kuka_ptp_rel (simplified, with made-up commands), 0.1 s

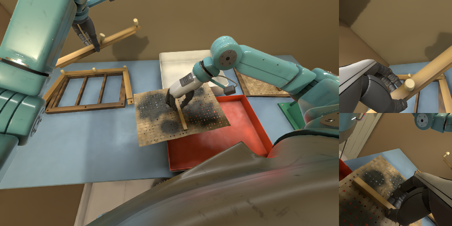R joints 42 63 -37 132 86 -67 -20, 370 -179 133, 3 5 -100, 26 96 6, 9, tips 15 34 124, 24 57 126, 7 58 125. L joints 86 -8 -45 60 12 -103 63, 648 20 269, 8 -3 -100, -90 -42 -6, 24, tips 15 -27 124, 25 -65 125, 7 -66 125. Torso joints 292. Base. Head -26 57. Camera 137 -30 513, 49 -23 -84, -44 -90 0

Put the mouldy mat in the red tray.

R: PTP_REL {A1 0.10, A2 -0.14, A3 -0.07, A4 -0.05, A5 -0.08, A6 -0.10, A7 0.07}
R: GRIP(0.0)
L: PTP_REL {A1 -0.02, A2 0.05, A3 0.03, A4 -0.03, A5 0.02, A6 0.06, A7 -0.04}
L: GRIP(9.1)
SET_base({forward -0.8, left -1.2, turn_left -0.14})
